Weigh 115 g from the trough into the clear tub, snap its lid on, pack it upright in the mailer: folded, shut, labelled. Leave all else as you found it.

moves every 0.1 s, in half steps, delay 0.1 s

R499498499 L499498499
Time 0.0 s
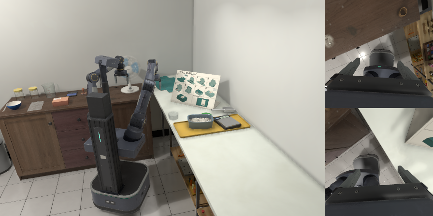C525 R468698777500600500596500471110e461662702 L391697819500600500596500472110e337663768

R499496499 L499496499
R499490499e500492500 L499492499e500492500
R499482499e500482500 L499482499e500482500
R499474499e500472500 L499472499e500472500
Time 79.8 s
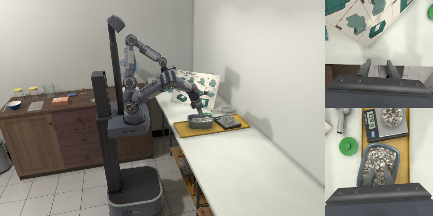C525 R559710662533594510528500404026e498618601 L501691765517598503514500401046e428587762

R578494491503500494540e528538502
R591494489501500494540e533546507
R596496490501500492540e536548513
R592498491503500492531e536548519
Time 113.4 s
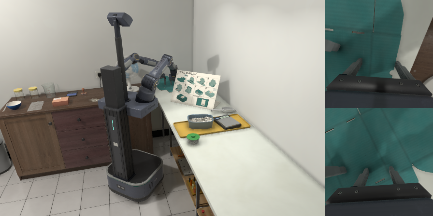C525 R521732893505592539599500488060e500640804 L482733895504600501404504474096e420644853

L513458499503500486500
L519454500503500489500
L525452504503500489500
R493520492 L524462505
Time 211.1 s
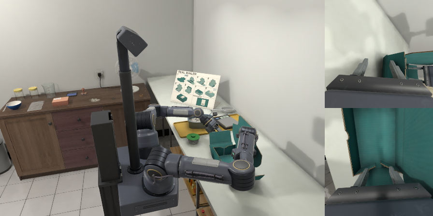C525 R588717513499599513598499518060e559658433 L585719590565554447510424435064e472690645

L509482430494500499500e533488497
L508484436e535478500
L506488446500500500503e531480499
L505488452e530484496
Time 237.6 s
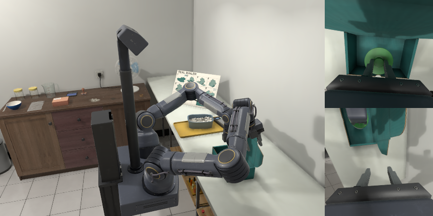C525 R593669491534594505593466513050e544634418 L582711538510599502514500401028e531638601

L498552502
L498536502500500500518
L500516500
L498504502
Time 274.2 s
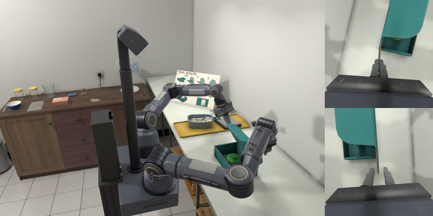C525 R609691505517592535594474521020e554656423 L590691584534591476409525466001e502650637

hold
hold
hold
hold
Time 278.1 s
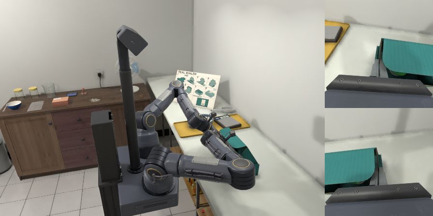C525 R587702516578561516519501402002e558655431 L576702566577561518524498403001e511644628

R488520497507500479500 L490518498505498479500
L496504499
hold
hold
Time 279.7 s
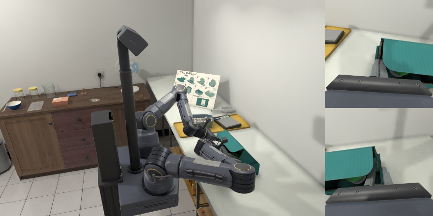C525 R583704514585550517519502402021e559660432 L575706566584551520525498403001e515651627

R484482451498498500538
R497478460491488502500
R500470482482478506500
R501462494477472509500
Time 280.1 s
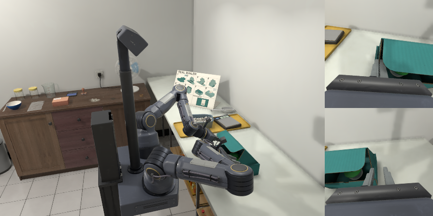C525 R580699506583552520525498403034e554654423 L575706566584551520525498403001e515651627

R501462496475472509500
R499464494475472509500
R499462494475470509500
R499462494477472509500e450442476
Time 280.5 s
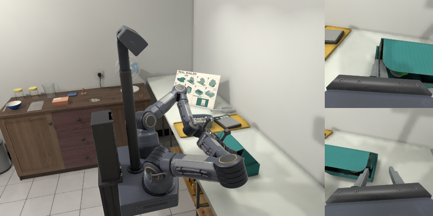C525 R580692505574562526544484412059e543637415 L575706566584551520525498403001e515651627

R499464494477472509500
R499464494477470509500
R499464494477470509500
R498468498477472509500
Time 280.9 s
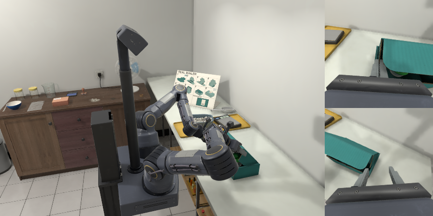C525 R581684504564571530563474427059e532625412 L575706566584550520525498403001e515650627

R499474504476472507500
R502482511475470509500
R500488516475472509500e526504520
R501494523475472509500
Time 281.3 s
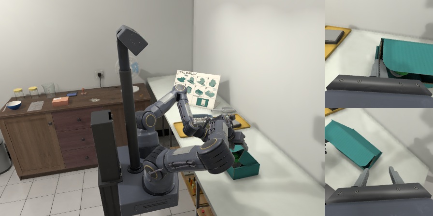C525 R581680505554579529576468444059e529620413 L575706566584550520525498403001e515650627

R502498529475470509500
R503504533475470509500
R502508535477472509500
R502508535478472507500
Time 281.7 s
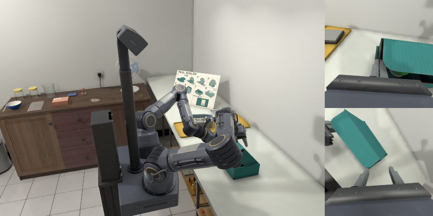C525 R582680511541588524589466470059e537621420 L575706566584551520525498403001e515650627

R502506537476470507500
R502506537475472509500
R502508537475472509500e544518561
R501516533478474507500
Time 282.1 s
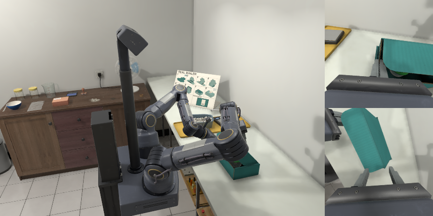C525 R583681519531594516595469496059e547623432 L575706566584551520525498403001e515650627

R499524531480474508500
R496534526482478506500
R493538521485480505500
R493526511491488502500
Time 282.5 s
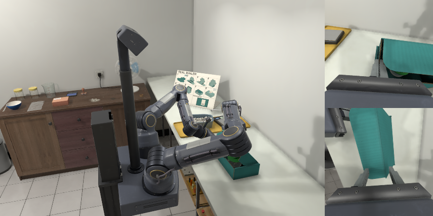C525 R583687525524597507595475517059e554627443 L575706566584551520525498403001e515650627

R495508503496496501500
hold
hold
hold
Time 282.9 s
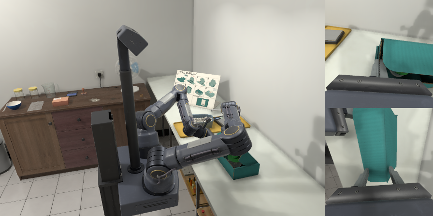C525 R582690526522597505595477521059e555628447 L575706566584550520525498403001e515650627

hold
R498500498
R500500498
hold
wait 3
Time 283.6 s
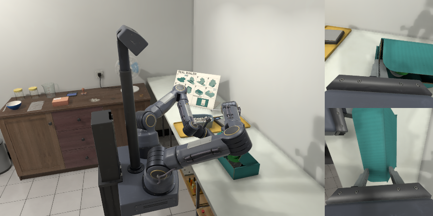C525 R583690526522597505595477521059e555628447 L575706566584551520525498403001e515650627

L498498502500502498519
L497498503
L497498503
hold
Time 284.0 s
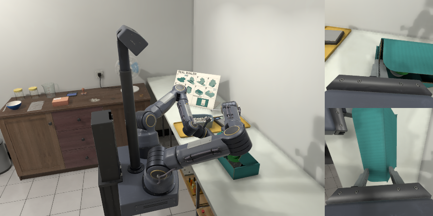C525 R583690526522597505595477521059e555628447 L575706566584550520524498403001e515650627

hold
L494498499
L480488496
L464478496
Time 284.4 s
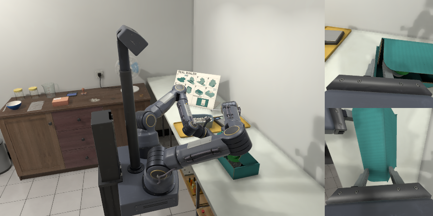C525 R583690526523597505595477521059e555628447 L574706567584550520524498403020e514650628

L459478509
L467484527500498502540
L490494547497500516540
L510502556493500529540
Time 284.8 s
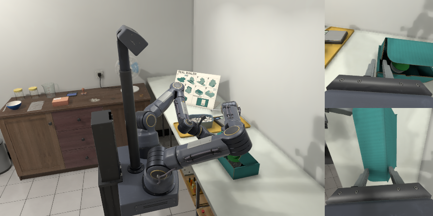C525 R583690526523597505595477521059e555628447 L568702568584550520524498403020e510646630

L521504562492500535540
L522506556492502537540
L527506551492502537540e462466506
L535508545492502537533e488482499
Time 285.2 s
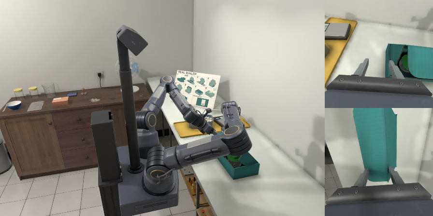C525 R583690526523597505595477521059e555628447 L571703581570570517524499403067e495636636

L542512534492502535500e516498491
L550514525492502537500e538512486
L555514520492502537500e553526481
L556514517492502535500e565536476
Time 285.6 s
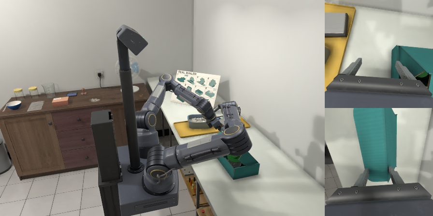C525 R583690526523597505595477521059e555628447 L580706589549586511523499403100e496634634

L558516515494500538500
L559518509494500538500
L557518492493502533500
L555520473493502529500
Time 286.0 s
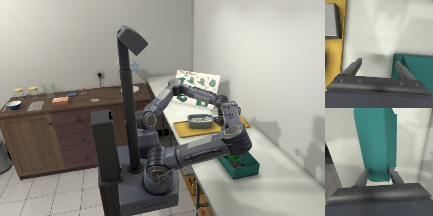C525 R583690526523597505595477521059e555628447 L593709592524597506523500403100e511642628

L555522449495500523500
L555526430498500520500e585546404
L545522416499500514500e570544405
L535520407498500510500
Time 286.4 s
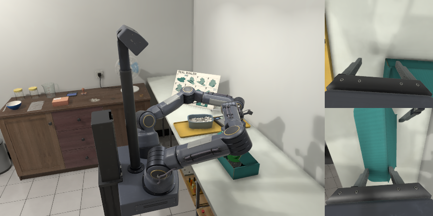C525 R583690526523597505595477521059e555628447 L605714583504600501522500402100e529650611

L525514397
L517512397
L514510392
L510510400
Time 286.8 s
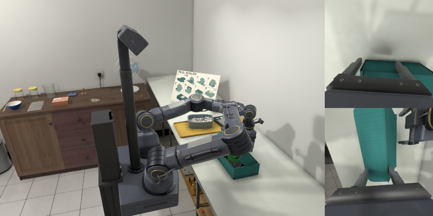C525 R583690526523597505595477521059e555628447 L611718562500600500522500402100e539655593

L496506425e515512452
L483502457
L483500484
hold
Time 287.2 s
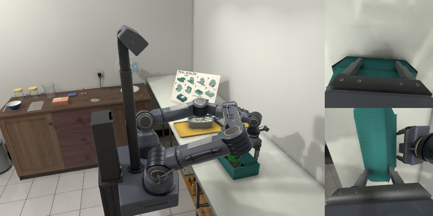C525 R583690526523597505595477521059e555628447 L611720546500600500522500402100e542656583

hold
hold
hold
hold
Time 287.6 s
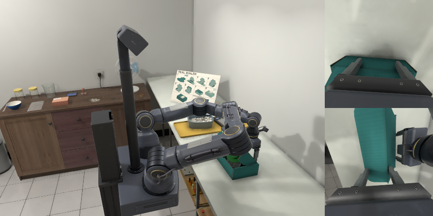C525 R583690526522597505595477521059e555628447 L610720545500600500522500402100e542656584

R496512499503500484491e498502489
R496522499507500471486e495498485
R494526499508500465500e493494486
R494526499508500465500e494494492
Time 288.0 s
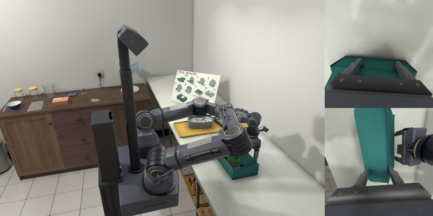C525 R583692526533594507592467520059e555628445 L610720545500600500522500402100e542656584

R494526501508500465500e498498498
R496522499508500465496e503504505
R496522499508500463500
R494522499508500465500
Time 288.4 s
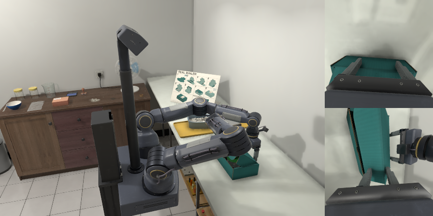C525 R582697526556582512580443518041e554627444 L610720545500600500522500402100e542656584

R494524501507500467500
R494524501506500473493
R492526500
R492528500500500502500
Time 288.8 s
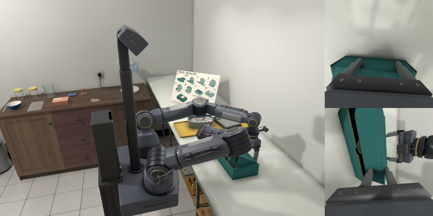C525 R581702526573566516565425514034e557630448 L610720545500600500522500402099e542656584

R492528498496500520500
R493526496493500531500
R494514499495502523500
hold
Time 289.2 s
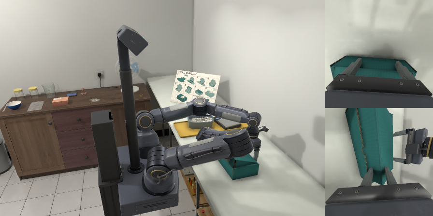C525 R579708525566574515572432516034e557632448 L610720545500600500522500402100e542656584

R498500502500500502500
hold
R498502500500500502524 L498498500
R488508497498500508500e503510497
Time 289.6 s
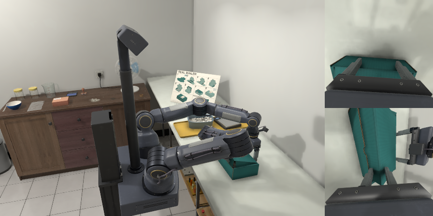C525 R578708525563576514575435516034e557631448 L610720545500600500522500402100e542656584

R480514496497500514500e503512495
R484512497
R492506498499500506529
R488512497497500512500
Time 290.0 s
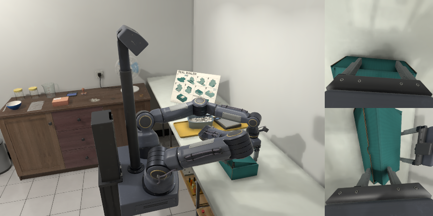C525 R576711525558580513579441517056e558633447 L610720545500600500522500402100e542656583

R482522496495500521500
R482530498495500523500
R488532499495500521500
R492530498497500514500
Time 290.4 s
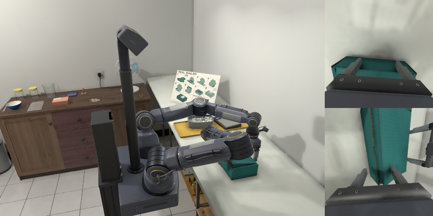C525 R574715524548587511585451519070e558634447 L610720545500600500522500402100e542656583

R494526499498500508500
R496516499
hold
hold
